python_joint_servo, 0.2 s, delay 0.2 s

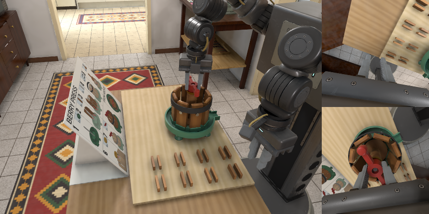R joints 124 15 -115 112 -63 24 123, 469 -117 210, 0 0 -100, -89 46 0, 33. L joints 129 33 -125 116 -65 24 -12, 481 257 217, 0 0 -100, 0 -100 0, 24. Torso joints 651. Base. Camera 850 540 672, -29 -75 -60, -93 36 1
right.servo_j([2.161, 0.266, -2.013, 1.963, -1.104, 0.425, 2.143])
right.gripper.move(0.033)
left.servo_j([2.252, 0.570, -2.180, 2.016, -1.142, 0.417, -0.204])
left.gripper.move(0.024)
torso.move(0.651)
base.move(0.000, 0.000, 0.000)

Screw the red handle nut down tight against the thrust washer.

right.servo_j([2.159, 0.266, -2.013, 1.962, -1.106, 0.425, 2.155])
right.gripper.move(0.046)
